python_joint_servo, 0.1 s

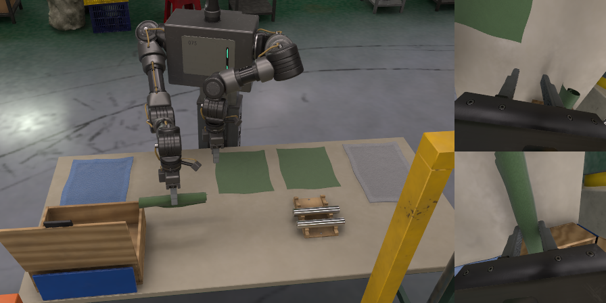R joints 51 -18 -17 61 7 -105 -91, 673 -7 186, 17 5 -98, 93 32 17, 32. L joints 111 12 -114 107 -65 14 112, 486 99 242, 0 0 -100, 95 32 0, 42. Torso joints 803. Base. Camera 1694 347 1259, -77 -13 -63, -18 98 1
right.servo_j([0.898, -0.309, -0.300, 1.072, 0.120, -1.833, -1.583])
right.gripper.move(0.032)
left.servo_j([1.941, 0.216, -1.995, 1.871, -1.142, 0.245, 1.958])
left.gripper.move(0.042)
torso.move(0.803)
base.move(0.000, 0.000, 0.000)

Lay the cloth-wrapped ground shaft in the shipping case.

right.servo_j([0.898, -0.309, -0.303, 1.085, 0.120, -1.843, -1.582])
right.gripper.move(0.022)
left.servo_j([1.942, 0.217, -1.994, 1.876, -1.142, 0.243, 1.961])
base.move(0.008, 0.000, 0.003)
